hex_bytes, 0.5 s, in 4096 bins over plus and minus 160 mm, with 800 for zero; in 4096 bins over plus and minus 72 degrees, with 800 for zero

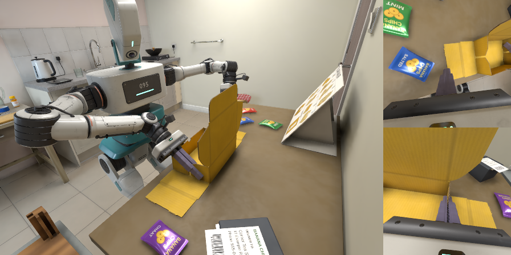R -3 424 482, 68 58 -45, -55 0 -84, 2. L 160 400 857, -8 89 -44, -51 -42 -75, 0. Camera 451, -3 45 89, 100 7 0

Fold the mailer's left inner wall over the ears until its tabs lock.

86D8057B0820806829FFF8337C28AD7FB7FB7EDFFF
